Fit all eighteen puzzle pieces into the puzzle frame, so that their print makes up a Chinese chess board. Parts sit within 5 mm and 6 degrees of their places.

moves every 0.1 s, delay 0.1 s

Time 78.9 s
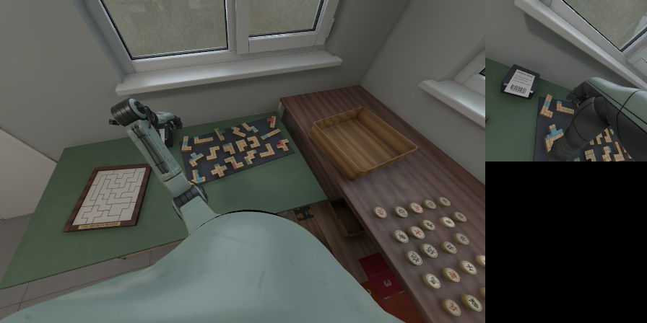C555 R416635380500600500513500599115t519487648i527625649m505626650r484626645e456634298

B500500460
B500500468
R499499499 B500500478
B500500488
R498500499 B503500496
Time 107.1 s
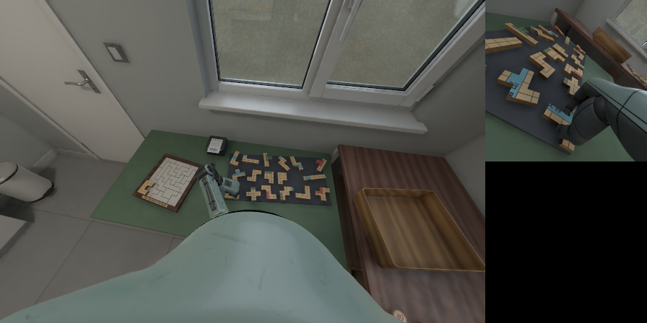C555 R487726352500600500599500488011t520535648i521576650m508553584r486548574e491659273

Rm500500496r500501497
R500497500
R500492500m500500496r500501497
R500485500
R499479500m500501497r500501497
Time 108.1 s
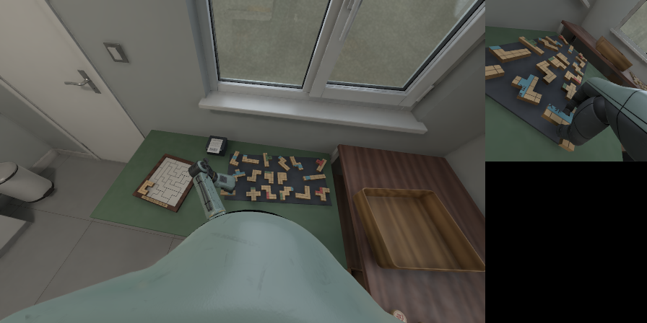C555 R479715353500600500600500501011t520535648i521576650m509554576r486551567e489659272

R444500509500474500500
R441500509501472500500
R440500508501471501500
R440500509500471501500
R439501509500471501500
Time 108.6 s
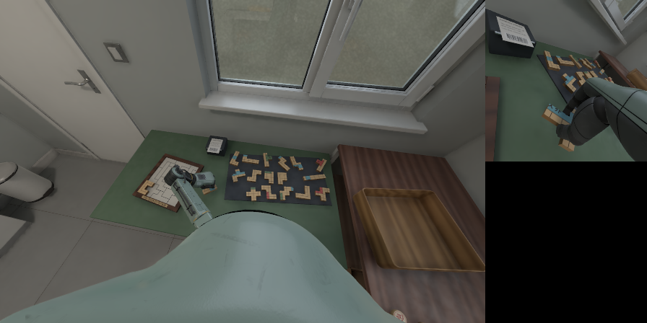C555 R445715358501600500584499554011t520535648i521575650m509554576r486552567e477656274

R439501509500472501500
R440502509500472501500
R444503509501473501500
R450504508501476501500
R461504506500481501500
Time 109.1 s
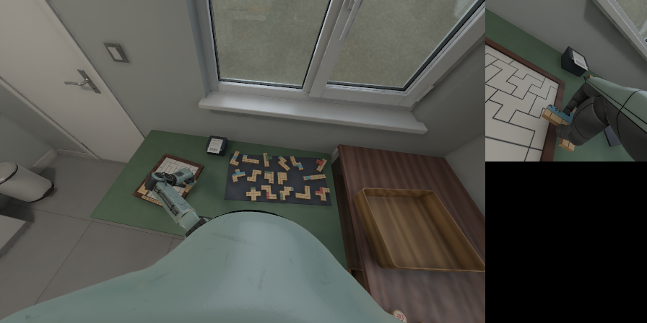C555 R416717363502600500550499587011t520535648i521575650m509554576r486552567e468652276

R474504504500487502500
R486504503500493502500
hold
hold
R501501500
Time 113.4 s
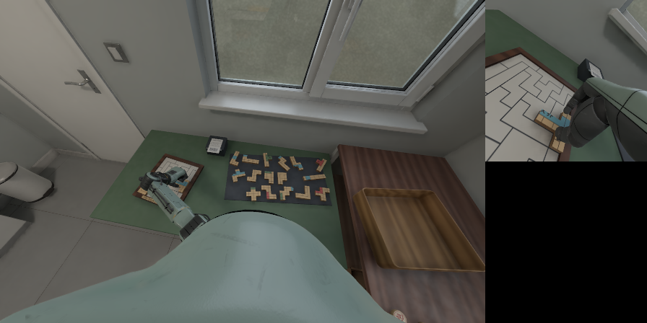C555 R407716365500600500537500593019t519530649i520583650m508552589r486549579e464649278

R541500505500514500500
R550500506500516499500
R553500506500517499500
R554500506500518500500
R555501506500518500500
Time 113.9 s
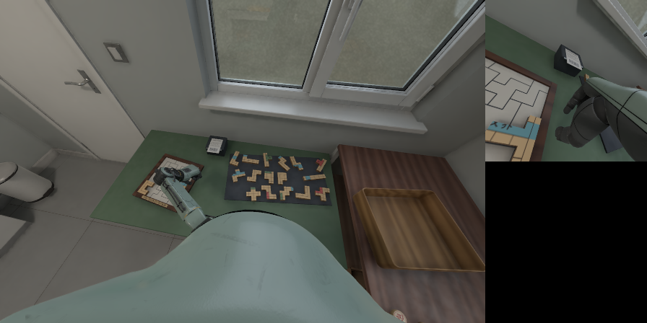C555 R430715368500600500560500580019t519530649i520583650m508552589r486549579e473653277

R555500507500518499500
R555501507500518499500
R555501507500518499500
R555503506500519499500
R554504506500518499500
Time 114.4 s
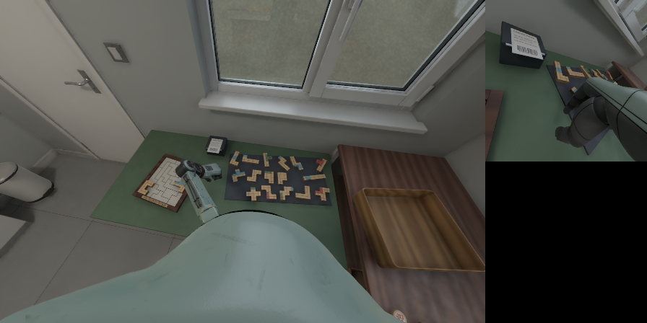C555 R464716371499600500586501552019t519530649i520583650m508552589r486549579e484656278

R551506506500517499500
R546507506500515499500
R535507505500512499500
R523506503500508499500
R512505501500504499500
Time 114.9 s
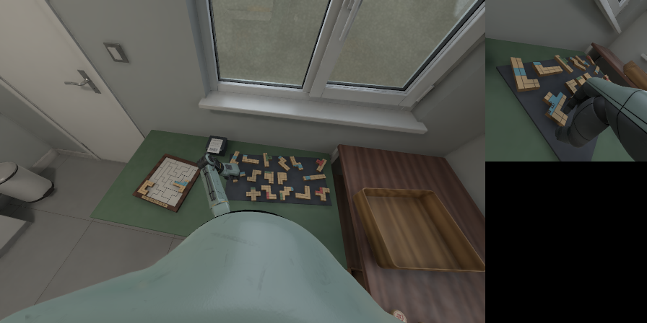C555 R486719374499600500596501527019t519530649i520583650m508552589r486549579e489655282

R505503501
hold
hold
hold
R500500500
R500501500
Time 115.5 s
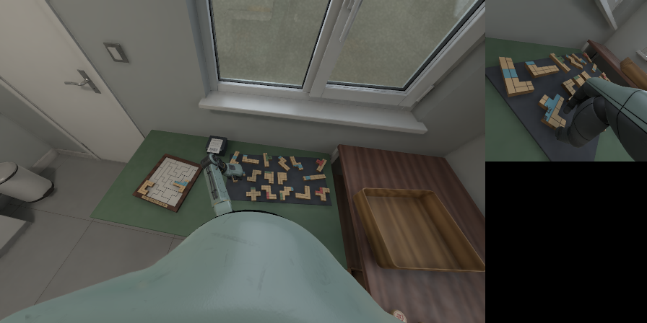C555 R490720375500600500597500524019t519530649i520583650m508552589r486549579e490655283

R500504500
R500507500
R500510500
R500511500
R500509500
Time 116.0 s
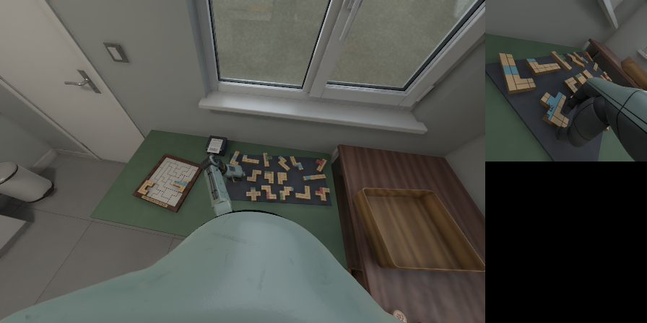C555 R490724375500600500597500524019t519530649i520583650m508552589r486549579e490655283

R500506500
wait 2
R500500500
hold
Rt500501500i500498500
Rt500505500i500495500
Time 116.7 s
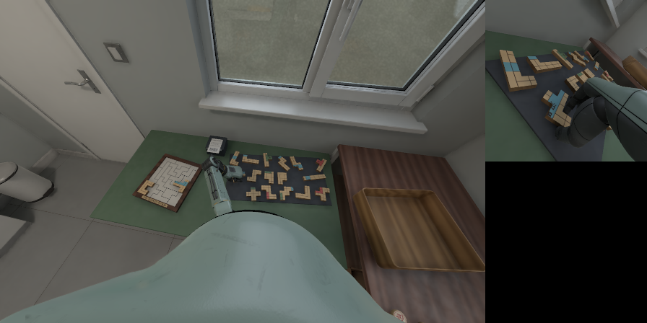C555 R490726375500600500597500524019t519530649i520583650m508552589r486549579e490655283

Ri500495500
Rt500504500i500495500
Rt500504500i501494500
Rt500504499i501495499
Rt501512497i502488496m500500497r500500498
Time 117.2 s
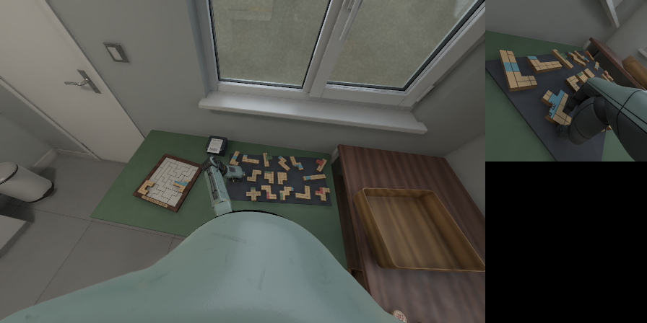C555 R490726375500600500597500524012t520534649i521578651m508553589r486549579e490655283

Rt502520494i503481493m500500496r500500496
Rt502521493i503480493
Rt502522493i503479493m500500496r500500497
Rm500500496r500500497
Rm500500496r500500497
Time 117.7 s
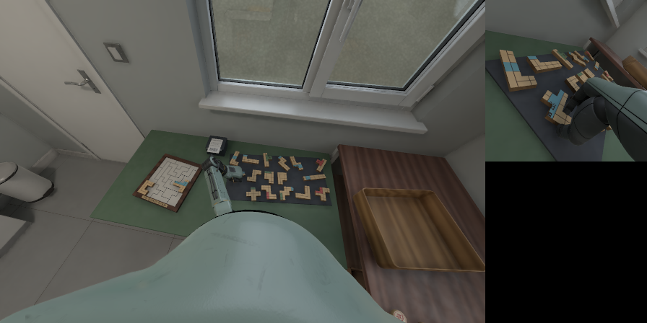C555 R490726375500600500597500524010t520535648i521576650m508553584r486549575e490655283

Rm500500496r500501497
R500499500m500500496r500501497
R500494500
R500489500m500500497r500501497
R499482500
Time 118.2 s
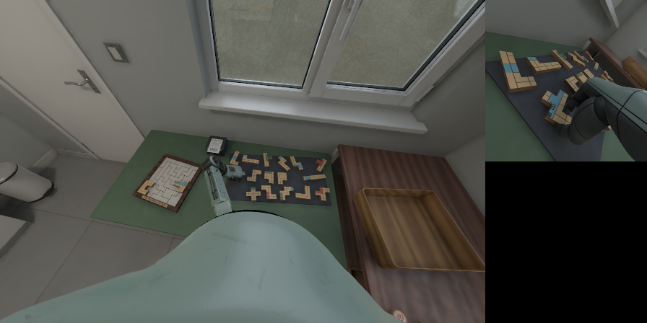C555 R490725375500600500597500524010t519535648i521576650m508553578r486550570e490655283

R499478500500499500500m500501498r500501498
R495480500500496500500
R490486500500492500500
R482493501500485500500
R475498502500479500500
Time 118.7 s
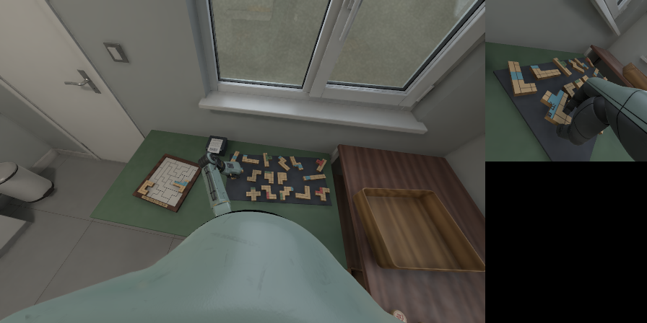C555 R487715375500600500594500533011t519535648i521576650m508554576r486551568e490656281

R469499502500474500500
R466500502501471500500
R464500502501470501500
R464500502500470501500
R464500503500470501500
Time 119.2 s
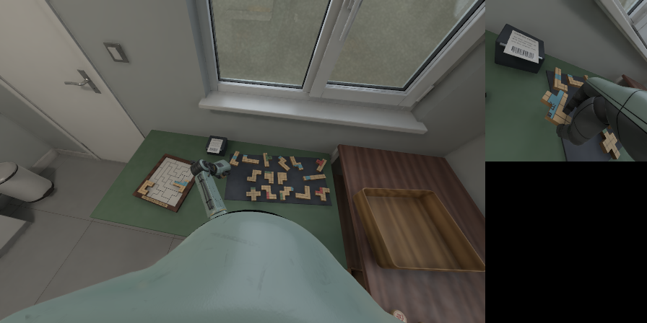C555 R469715376500600500565500576011t519535648i521576650m508554576r486551568e489658273

R464500503501470501500
R464500502501470501500
R464500502500470501500
R464500503500471501500
R464500503501471501500
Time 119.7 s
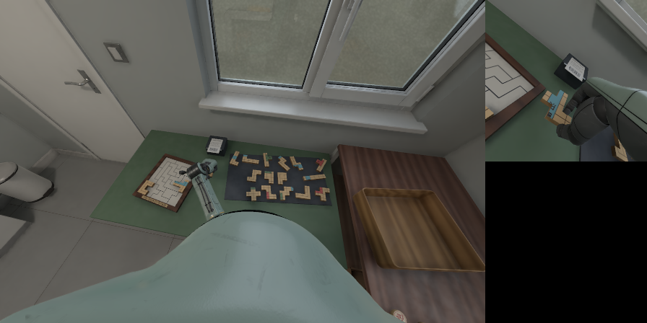C555 R449715378501600500514500599011t519535648i521576650m508554576r486551568e489659271

R464500502500470502500
R464500502500470502500
R464499503500470502500
R465500503500470501500
R464500503500470501500
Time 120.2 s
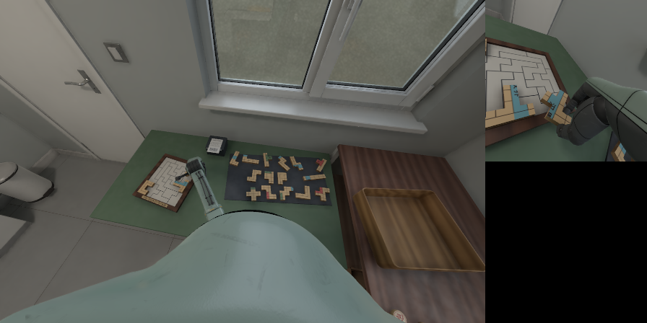C555 R429715379500600500458500591011t519535648i521576650m508554576r486551568e486657276

R464501503500470502500
R464501503499470502500
R466502503499471501500
R468503503500473501500
R473504502500477501500
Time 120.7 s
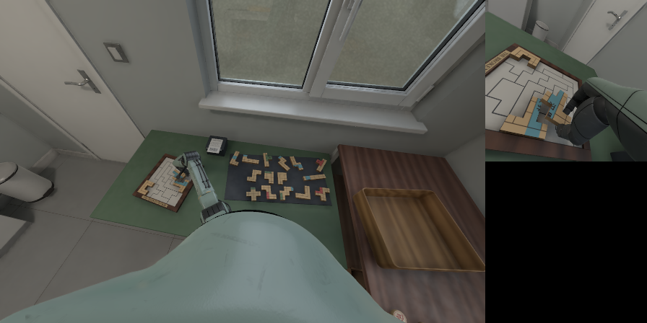C555 R409716380500600500416500555011t519535648i521576650m508554576r486551568e479649291

R481503501499484501500
R488503500499490501500
R494502500
R499501500500499501500
Rt503521494i503480494r500501499
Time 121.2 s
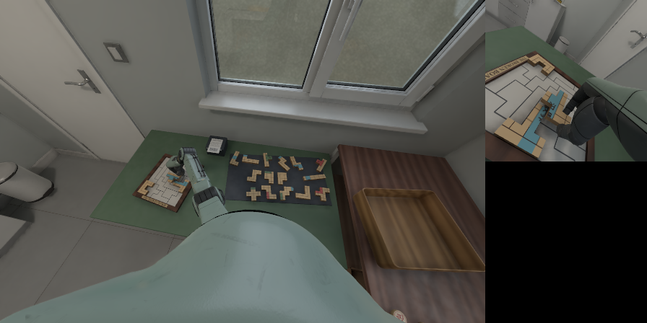C555 R402718381500600500406500535011t519535648i521576650m508554576r486551568e472639302

hold
hold
R500502500499501500500
R500503500
R499504500499501500500
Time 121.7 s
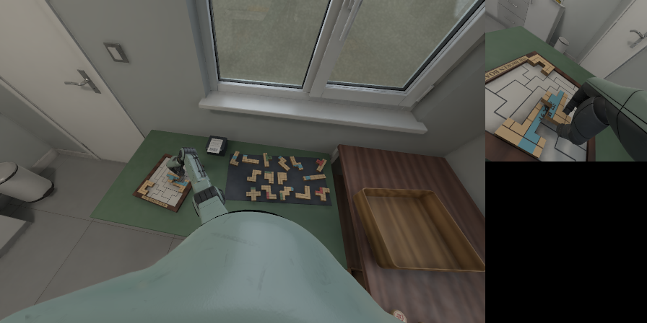C555 R402719381499600499407500535010t520536648i521577650m508554576r486552567e472639302

R500504500
R500504500
R500504500
R500505500
R500505499
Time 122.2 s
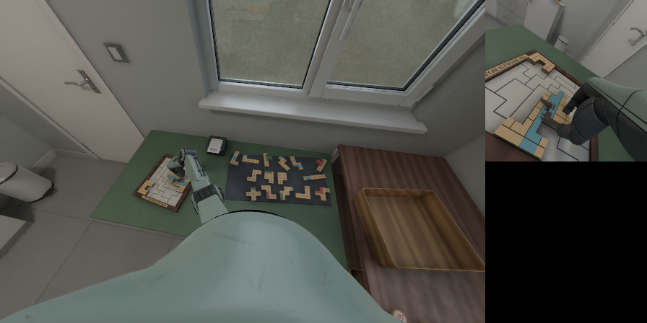C555 R402721381499600498407500536010t520536648i521577650m508554576r486552567e471638303

R500505500
R500505500
R501504500
R501504499
hold
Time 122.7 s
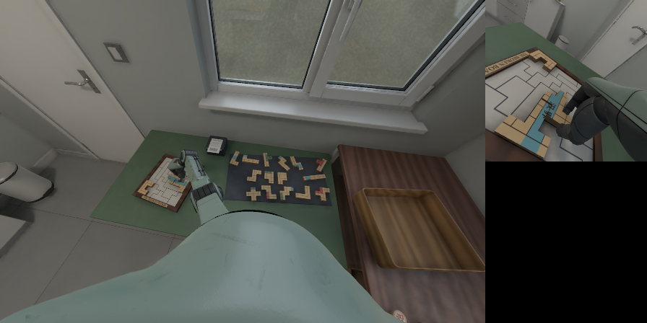C555 R402725380499600498407500536010t520536648i521577650m508554576r486552567e471637305

hold
R500500500
hold
Rt503516495i503484495
Rt501505499i501494499
Rt500499500i500501500
hold
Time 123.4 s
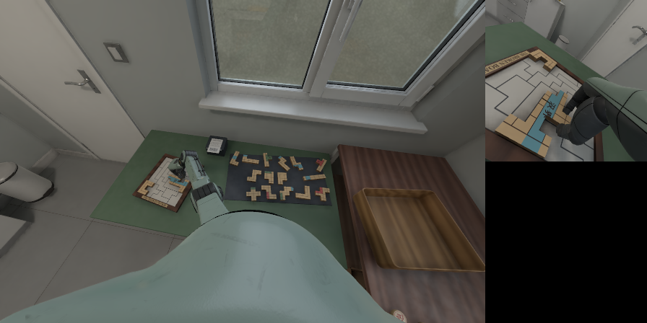C555 R402725380499600498407500536012t520535648i521577650m508554576r486552567e471636305

Ri500501500
Rt500499500
Rt500497500i500502500
Rt500495500i499504500
Rt500497500
Rm500499506r500498505
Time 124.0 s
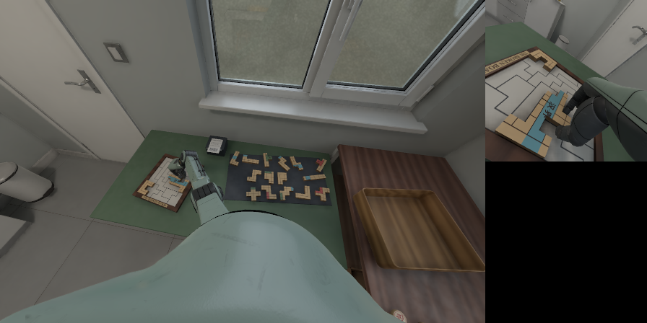C555 R402725380499600498407500536017t520531649i520581650m508554576r486552567e471637305

Rm500498509r500497508
Rm500498509r500498509
Rm500498505r500499507
Rm500500503r500499505
R500499500m500500503
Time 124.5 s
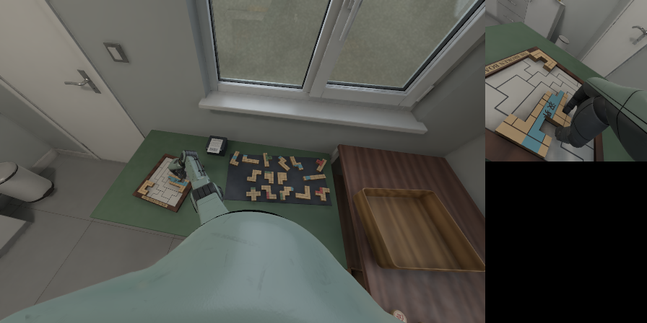C555 R402725380499600498407500536019t520530649i520583651m508551586r486549577e471637305

R500495500
R500490500m499501502
R500485500
R501481499
R507483498m500501501
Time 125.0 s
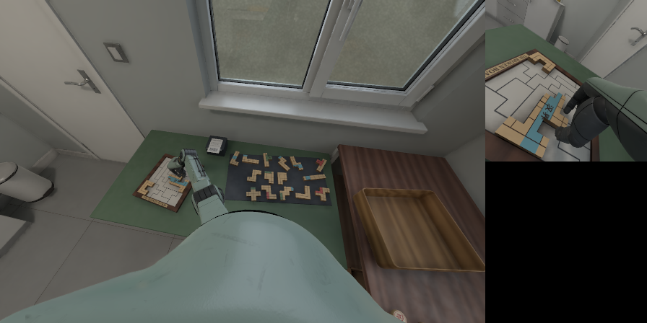C555 R402721380499600498407500536019t520530649i520583651m508552589r487548579e472638303

R515488497499499500500
R527494495497497501500
R538498494496496501500
R549501491496495501500
R556500489495494501500
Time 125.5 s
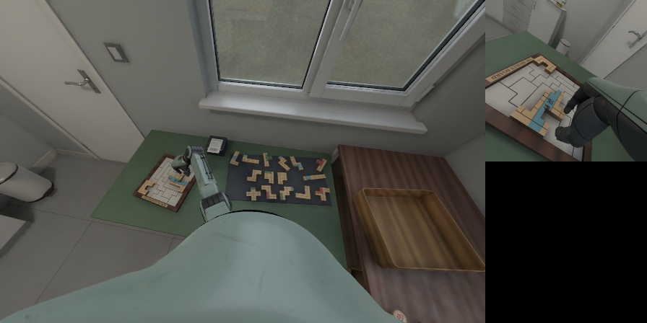C555 R416715377498600495405500532019t520530649i520584651m508552589r487548579e482646297

R559500489495494501500
R559500490495494501500
R559502489494494501500
R559501489494494501500
R560501489494494500500
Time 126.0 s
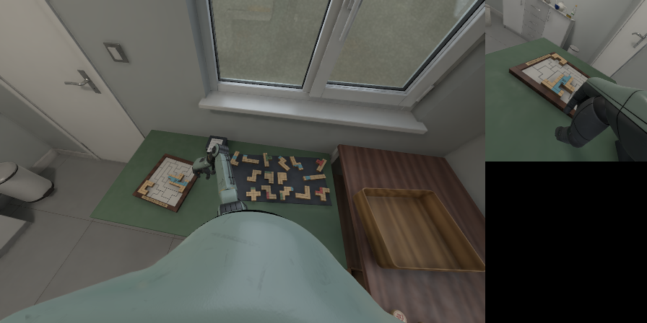C555 R444715372496599487403499522019t520530649i520584651m508552589r487548579e494650293

R560500489494494500500
R560500489494494500500
R559501490495494500500
R559502490495493499500
R559503489494493499500
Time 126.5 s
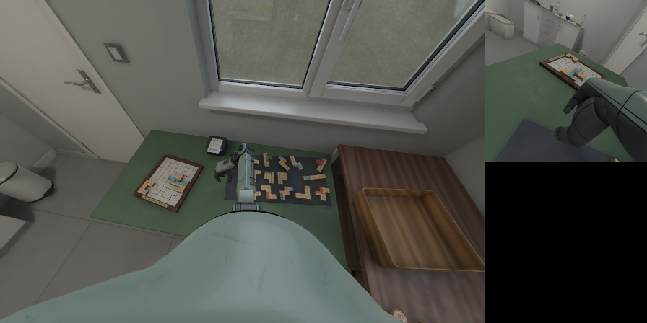C555 R477715365496597478401499512019t520530649i520584651m508552589r487548579e506651294

R559504489494494499500
R558506490494494499500
R552507491495494499500
R545507492496495499500
R532507494497497499500
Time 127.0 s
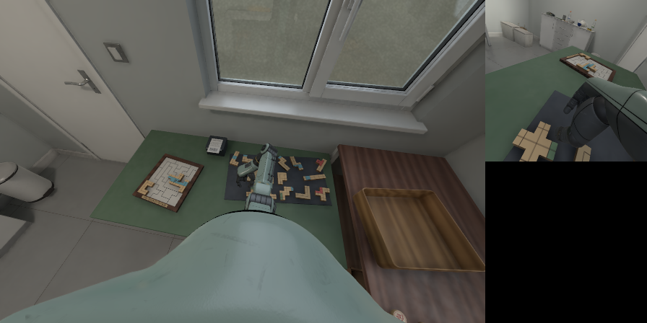C555 R508718359499595469400499500019t520530649i520584651m508552590r487548579e518645301

R520506497498498499500
R509504499
R503502500
hold
hold
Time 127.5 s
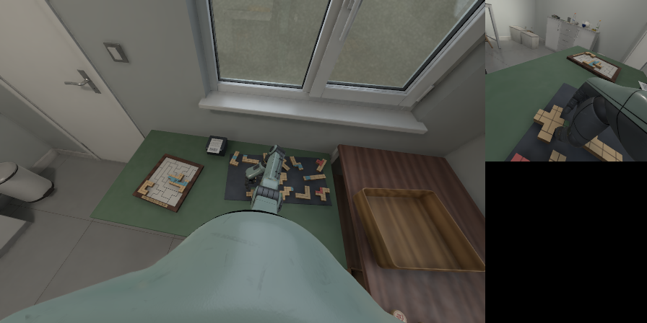C555 R518721357501594466400500497019t520530649i520584651m508552589r487548579e523641305

R500504500
R500508500
R500511501500500501500
R500511501
R501509500
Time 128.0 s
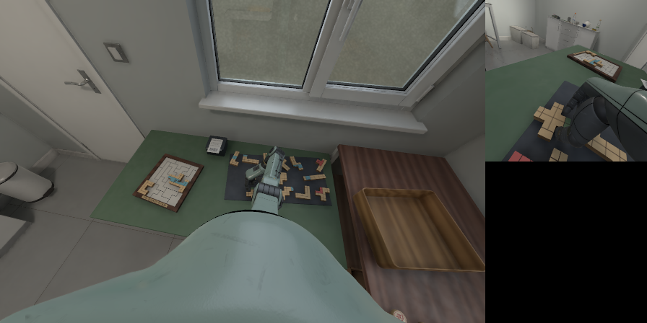C555 R518724357500594466400499497019t520530649i520584651m508552590r487548579e524639307

R500506500
R500502500
hold
hold
Rt500501500i501496499
Rt500505500i501493499
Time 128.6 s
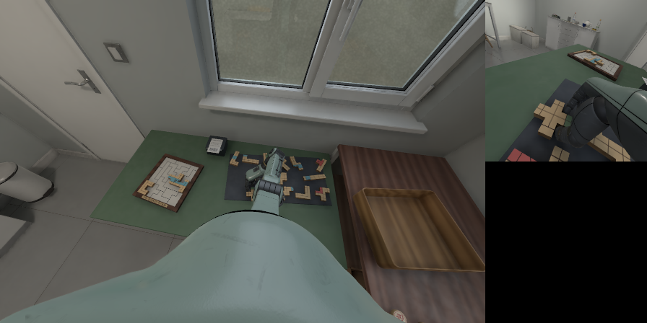C555 R518726357500594466400499497019t520530649i520584651m508552590r487548579e525637309

hold
Rt500504500i500496500
Rt500499500i500501500
Rt501507498i501493498m500500498r500500499
Rt501515496i502485496m500500496r500500497
Rt502521494i503480494r500500496
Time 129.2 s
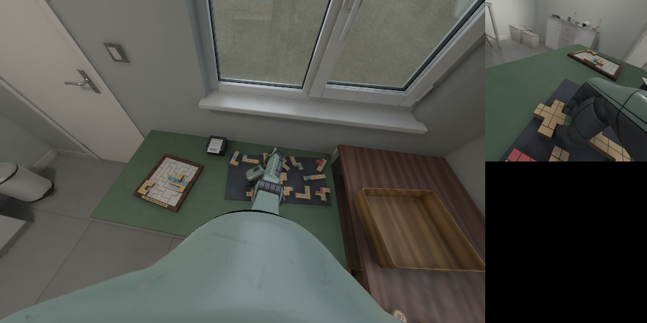C555 R518726357500594466400499497012t520534648i521577650m508553589r487548579e525637309

Rm500500496
R500500500t502521494i503481494m500500496r500500497
Rm500500496r500500497
Rm500500496r500500497
Rm500500496r500501497
